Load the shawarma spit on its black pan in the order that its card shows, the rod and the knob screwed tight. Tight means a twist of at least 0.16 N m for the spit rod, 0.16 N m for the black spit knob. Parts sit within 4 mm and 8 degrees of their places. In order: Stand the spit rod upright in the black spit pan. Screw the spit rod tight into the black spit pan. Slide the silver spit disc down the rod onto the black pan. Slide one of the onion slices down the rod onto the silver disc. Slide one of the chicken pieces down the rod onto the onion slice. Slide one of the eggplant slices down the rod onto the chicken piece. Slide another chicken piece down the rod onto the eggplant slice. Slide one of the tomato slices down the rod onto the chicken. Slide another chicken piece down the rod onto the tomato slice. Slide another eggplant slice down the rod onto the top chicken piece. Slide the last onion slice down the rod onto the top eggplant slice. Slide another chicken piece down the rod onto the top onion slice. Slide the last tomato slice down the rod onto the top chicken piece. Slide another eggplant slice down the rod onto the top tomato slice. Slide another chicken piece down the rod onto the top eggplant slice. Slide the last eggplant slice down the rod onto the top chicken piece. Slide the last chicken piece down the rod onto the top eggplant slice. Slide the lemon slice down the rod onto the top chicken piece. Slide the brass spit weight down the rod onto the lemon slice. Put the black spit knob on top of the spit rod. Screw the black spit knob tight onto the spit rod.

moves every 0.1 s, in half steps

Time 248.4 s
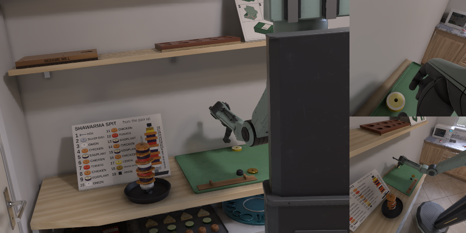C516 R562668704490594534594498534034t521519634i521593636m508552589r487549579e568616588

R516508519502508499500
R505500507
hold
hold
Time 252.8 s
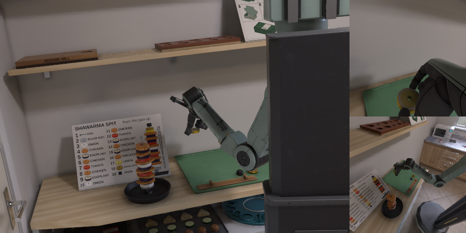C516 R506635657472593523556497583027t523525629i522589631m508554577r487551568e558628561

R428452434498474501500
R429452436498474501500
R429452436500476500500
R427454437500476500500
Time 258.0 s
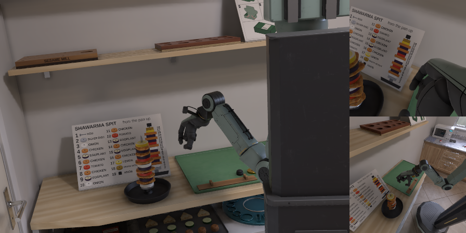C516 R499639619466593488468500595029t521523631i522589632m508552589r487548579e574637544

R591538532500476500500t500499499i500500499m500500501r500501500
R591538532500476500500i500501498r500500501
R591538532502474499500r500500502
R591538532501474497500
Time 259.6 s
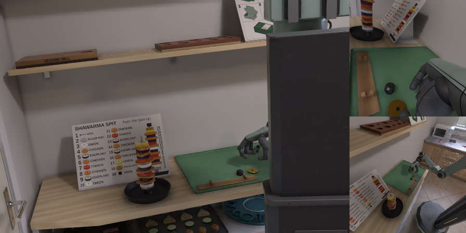C516 R573670644481593469414499551030t521522629i522590631m508552590r487548579e597632566

hold
hold
hold
R497512497
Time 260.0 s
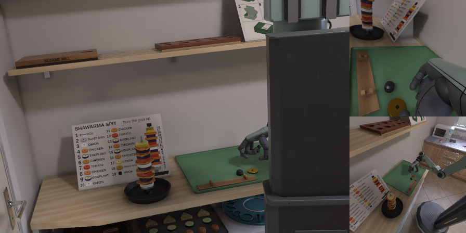C516 R573670644481593469414500551030t521522629i522590631m508552590r487548579e597631567

R494528492
R490542487
R489546483
R492540486
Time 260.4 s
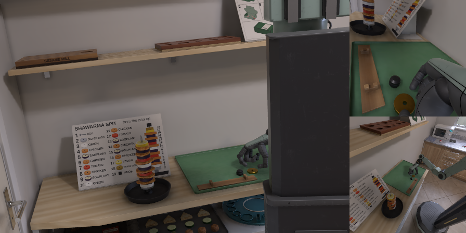C516 R571680641481593469414500551030t521522629i522590631m508552590r487548579e596633563

R495532489
R498518494
R499504498
hold
Rt500502500i500498500
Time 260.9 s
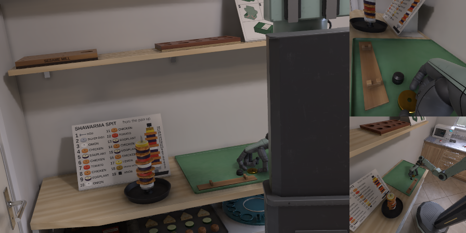C516 R570683639481593469414500551030t521522629i522590631m508552590r487548579e595634561

Rt501505500i501495500
hold
Rt500498500i500498500
Rt500504498i500496498m500500499r500500499
Rt500510497i501491496m500500496r500500496
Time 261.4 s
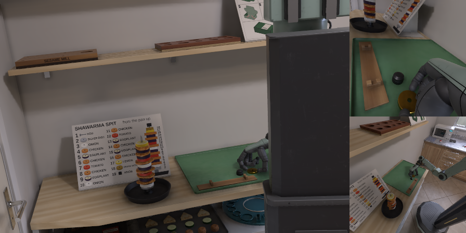C516 R570683639481593469414500551026t522525628i522586630m508553589r487548579e595634561

R500502500t501515496i502488495
Rm500500496r500500496
Ri502487496m500500496r500500497
Rm500500496r500500497
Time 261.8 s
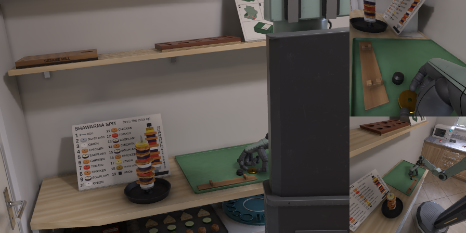C516 R570683639482593469414500551025t522526629i522586630m508553583r487549574e595634561

R500502500500498500500t501514496m500500496r500500497
Rm500500496r500501497
hold
Rt500514496m500500497r500501497
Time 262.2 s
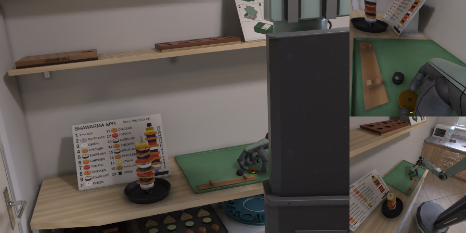C516 R570683639482593469413500550024t523526629i522586630m508553579r487549571e595633562

hold
R500500500m500501497r500501498
hold
R500498500r500502499
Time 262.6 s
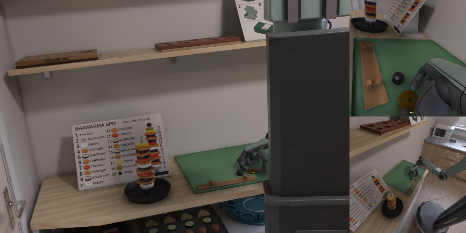C516 R570683639482593469413500550025t522526629i522586630m508554576r487551568e595633562

R500496500
R500494500t500512496i502488496
R500492500t500508498i501492498r499500499
R500490500t500506498i501494498
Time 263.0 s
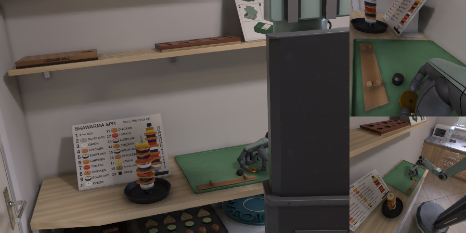C516 R570681639482593469413500550024t522527629i522585630m508554576r486552567e595633561

R501482502
R498468505500502500500
R484446504500506500500t501507498i501494498
R467432498500510500500t501508497i501492497
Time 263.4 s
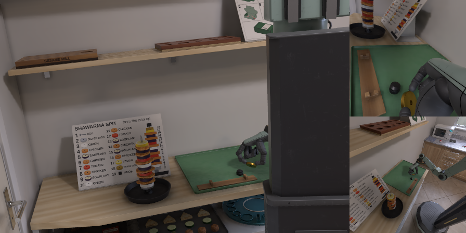C516 R568672640481593470415500553023t522527629i523585630m508554576r486552567e595633562

R443432487500516500500t501509497i501491497
R424440477498520501500t501511496i502490496
R416444474498522501500t501512496i502488496
R414446475500522500500t501513496i502487495
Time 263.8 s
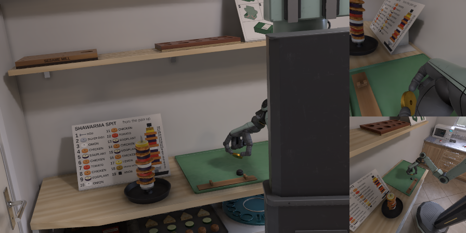C516 R551659636477594473425500566023t522527629i523585631m508554576r486552567e590636555

R414446475501522502500
R416446474499522503500t501514496i502486495
R417444476499522503500t501514495
R416444474501522502500
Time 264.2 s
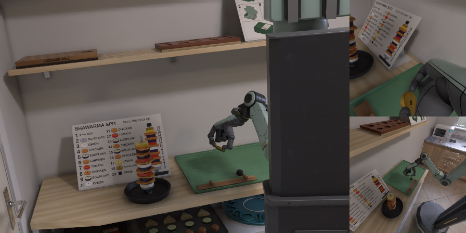C516 R532646630473593477437500578023t522527629i522585631m508554576r486552567e585637550

R414444475501522502500
R414444475498522501500
R415444477498522501500
R415446477501522502500
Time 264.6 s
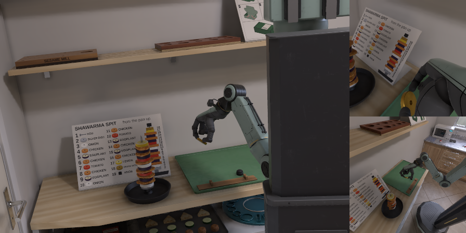C516 R512634625469593482452501588023t522527629i522585631m508554576r486552567e579636550

R414446475501522502500
R416444474501522502500
R416444474501522502500
R414446475500522500500
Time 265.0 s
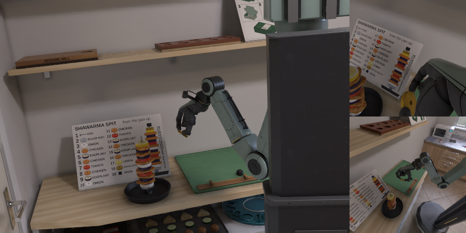C516 R496623620466593488466500594023t522527629i522585631m508554576r486552567e567634554

R410454474500522500500
R406464471500522500500
R404476470500522500500
R402486471500522500500
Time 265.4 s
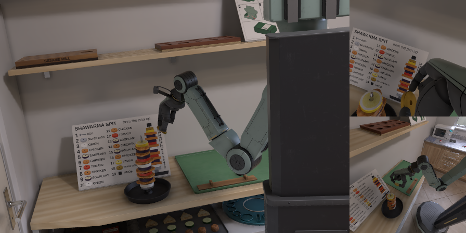C516 R472615613465593495485500599023t522527629i522585631m508554576r486552567e550628555

R404496472501522502500
R412502475501520502500
R437504483500514500500
R463504489500508500500
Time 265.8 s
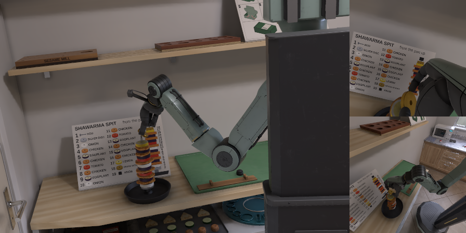C516 R455616609465594499498500600023t522527629i522585631m508554576r486552567e537622551

R485502495501504502500
R497498499
hold
hold
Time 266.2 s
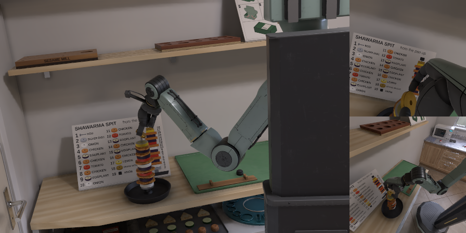C516 R454616608464593500500500600023t522527629i522585631m508554576r486552567e536622551

R513498501
R529496501
R539498501
R546500503
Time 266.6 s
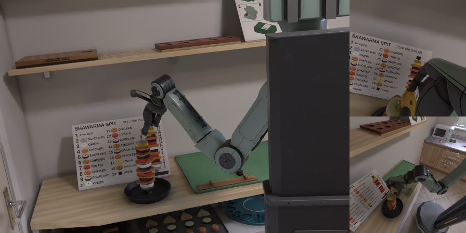C516 R460616609464593500499500600023t522527629i522585631m508554576r486552567e539624551

R548506506
R547514513
R548528523
R551542531
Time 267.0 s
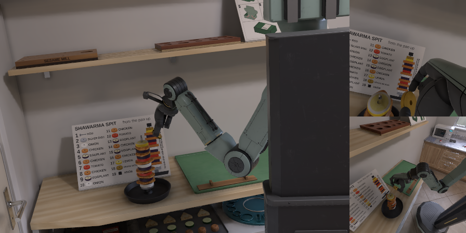C516 R471621613464593500499500600023t522527629i522585631m508554576r486552567e547628550

R552548537
R548548539
R546550538
R546550538
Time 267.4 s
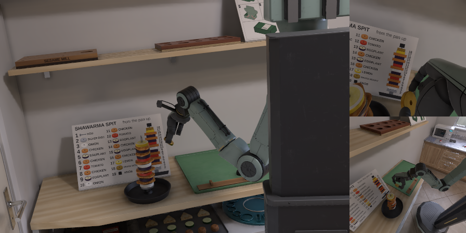C516 R481632621464593499499500600023t522527629i522585631m508554576r486552567e559632549

R548550539
R548550539
R547550537
R547550537
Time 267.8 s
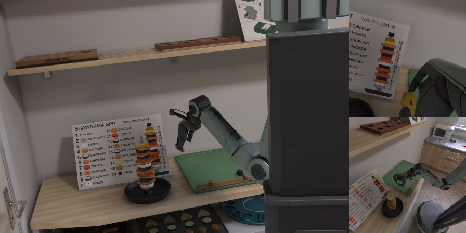C516 R492643630464593499499500600023t522527629i522585631m508554576r486552567e568635547

R546550538
R546550538
R547550537
R547550537
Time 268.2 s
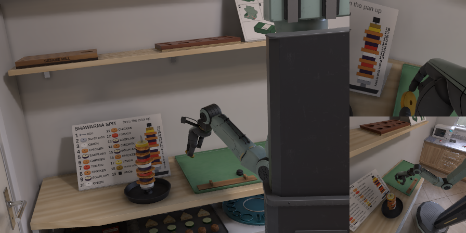C516 R502655638464593499499500600023t522527629i522585631m508554576r486552567e574637545

R545550536
R540548533
R532546526
R525544518
